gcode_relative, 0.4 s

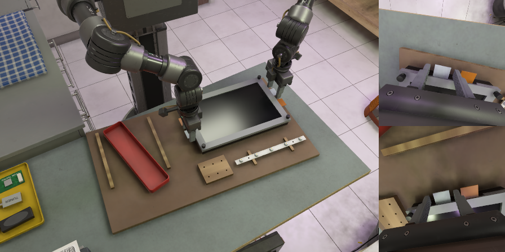R 522 -32 57, 0 0 -100, -100 2 0, 52. L 469 357 57, 0 0 -100, 100 -2 0, 52. Base. Camera 1171 -296 1053, -55 22 -81, 39 92 -1

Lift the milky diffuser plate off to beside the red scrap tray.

T1 G91 G1 X0.1 Y-0.5 Z-4.7
T2 G91 G1 X0.2 Y0.1 Z-5.9
